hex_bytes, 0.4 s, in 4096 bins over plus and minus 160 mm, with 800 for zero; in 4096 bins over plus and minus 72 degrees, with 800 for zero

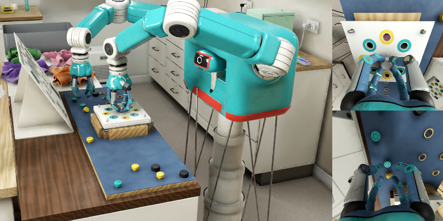R -297 579 1529, 1 100 1, 88 0 -47, 30, tips 0 -22 124, 21 0 123, 0 22 123, -22 0 123. L -140 570 1377, 4 100 1, -41 3 -91, 17, tips 0 14 121, 17 0 123, 0 -17 123, -14 0 121. Base. Camera 656, 1 39 92, 100 -3 0

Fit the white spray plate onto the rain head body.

8088008CC800800800C2A800800800800800800800800800800800800803801806800800800F8A7F39068D399A81A9B37ED6669CD69A81A973800800800
